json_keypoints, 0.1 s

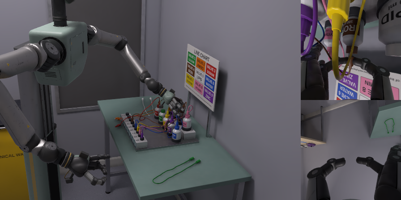R 423 -505 227, 86 20 -47, -23 97 -1, 24, tips 0 -22 129, 23 99 132, 0 20 131, -23 102 129. L 654 358 164, 85 -14 -51, 15 99 -1, 6, tips 0 13 130, 23 -77 145, 0 -11 132, -23 -78 145. Base. Camera 744 -1524 993, -14 91 -39, 99 17 3
{"right": {"points": [320.1, -528.9, 284.1, 428.2, -526.0, 227.6, 418.0, -483.3, 227.3], "thumb": [0.0, -21.6, 128.7], "index": [23.0, 99.2, 132.2], "middle": [0.0, 20.0, 130.9], "ring": [-23.0, 102.4, 129.3]}, "left": {"points": [552.3, 374.4, 225.2, 656.1, 370.5, 163.9, 652.2, 345.0, 164.2], "thumb": [0.0, 12.8, 130.1], "index": [23.0, -76.8, 145.3], "middle": [0.0, -10.8, 132.1], "ring": [-23.0, -77.8, 144.8]}, "base": [0.0, 0.0, 0.000]}

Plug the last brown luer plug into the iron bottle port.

{"right": {"points": [319.2, -528.9, 284.3, 427.3, -525.9, 227.9, 417.1, -483.3, 227.6], "thumb": [0.0, -21.4, 128.7], "index": [23.0, 103.3, 128.2], "middle": [0.0, 20.1, 130.8], "ring": [-23.0, 101.5, 129.6]}, "left": {"points": [545.9, 374.9, 222.9, 649.0, 368.2, 161.0, 645.9, 348.4, 161.2], "thumb": [0.0, -6.2, 116.0], "index": [23.0, -77.3, 145.0], "middle": [0.0, 17.2, 109.1], "ring": [-23.0, -78.0, 144.7]}}
